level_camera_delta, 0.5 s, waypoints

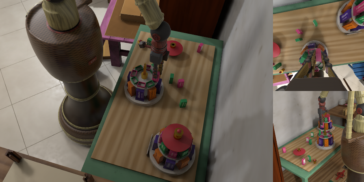R 100 972 737, 1 100 0, -39 0 -92, 19. Base. Camera 1986, 0 84 54, 100 0 0

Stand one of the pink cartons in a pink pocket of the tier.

R428519504500486501498 B500500500
